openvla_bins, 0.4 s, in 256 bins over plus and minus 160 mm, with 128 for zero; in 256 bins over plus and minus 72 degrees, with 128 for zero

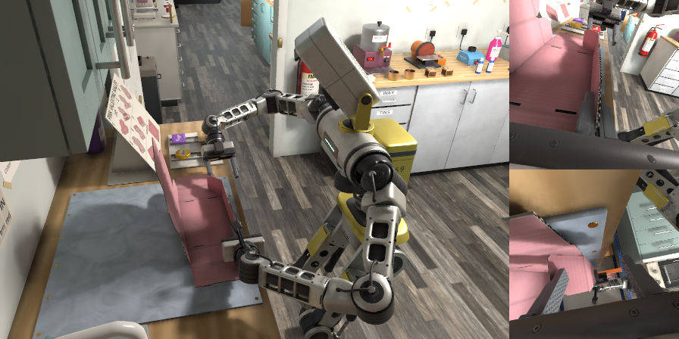R -105 24 1428, 26 89 -37, 95 -16 27, 76. L -51 182 1193, -21 -28 94, 98 -11 18, 2. Base. Camera 842, 1 -84 -55

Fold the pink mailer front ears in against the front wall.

126 154 93 105 139 128 176 128 128 128 128 128 128 0 128 128 128
